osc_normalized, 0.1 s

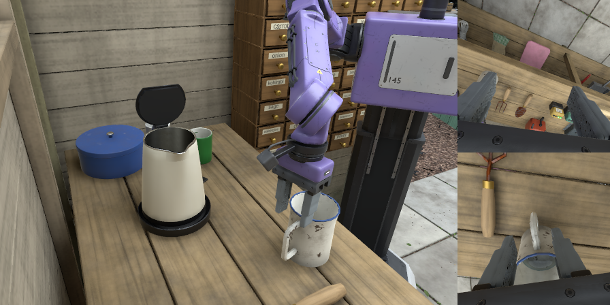R 649 -243 948, 6 -3 -100, -45 -89 0, 47. L 379 163 1220, 21 -13 -97, 53 85 0, 94. Camera 1189 -200 1360, -83 -27 -48, -33 95 3

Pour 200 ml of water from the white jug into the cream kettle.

[0.000, 0.000, 0.000, 0.000, 0.000, 0.000, 0.01, 0.000, 0.000, 0.000, 0.000, 0.000, 0.000, -1.00]
